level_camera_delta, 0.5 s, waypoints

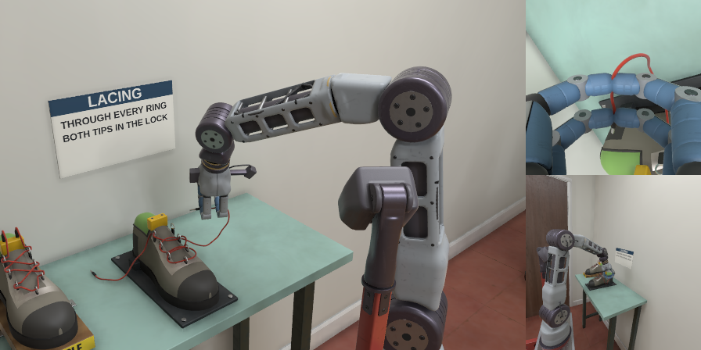R -107 573 1058, -11 93 35, 21 37 -90, 0, tips 19 -6 130, 18 5 130, -18 7 130, -18 -7 130. Base. Camera 697, 1 41 91, 100 -2 0

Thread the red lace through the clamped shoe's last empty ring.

R484482466525448486500t500510493i500484489m500484490r500516490 B500500500
